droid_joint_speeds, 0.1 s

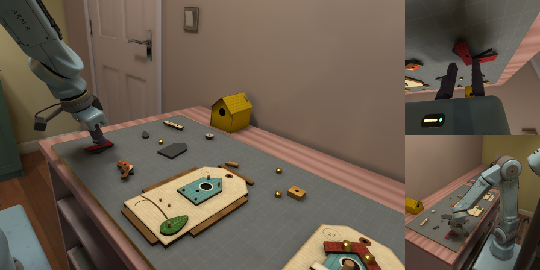R joints 29 4 63 140 -42 30 55, 360 148 50, 32 0 -95, -2 100 -1, 29. Torso joints 349. Base. Camera 132 -457 332, 65 64 -40, 72 -69 7

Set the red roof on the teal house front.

[-0.08, 0.07, -0.06, -0.01, -0.13, 0.02, 0.12, 0.60, 0.000, 0.000, 0.000, 0.00]
